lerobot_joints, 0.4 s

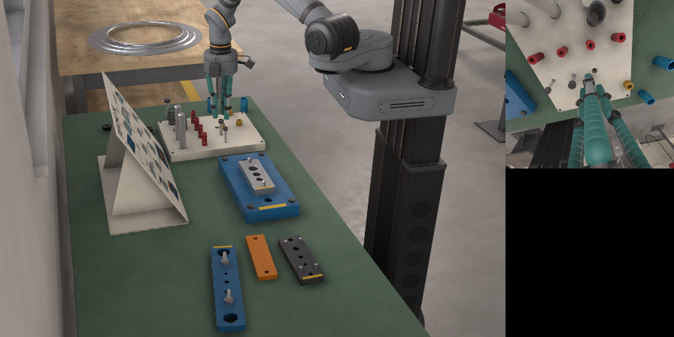R joints -34 92 55 92 -10 39 -103, 411 -260 80, 0 1 -100, 57 -82 0, 26. Torso joints 855. Base. Camera 685 1518 879, -18 -86 -48, -98 20 1
{"j1.pos": -34.1, "j2.pos": 91.8, "j3.pos": 54.7, "j4.pos": 91.7, "j5.pos": -9.8, "j6.pos": 39.4, "j7.pos": -102.8, "grip.pos": 20, "t1.pos": 855.2, "forward.pos": 0.0, "left.pos": 0.0, "turn_left.pos": 0.0}

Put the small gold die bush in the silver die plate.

{"j1.pos": -33.9, "j2.pos": 91.9, "j3.pos": 56.7, "j4.pos": 91.2, "j5.pos": -9.3, "j6.pos": 37.4, "j7.pos": -102.7, "grip.pos": 20, "t1.pos": 855.1, "forward.pos": 0.0, "left.pos": 0.0, "turn_left.pos": 0.0}
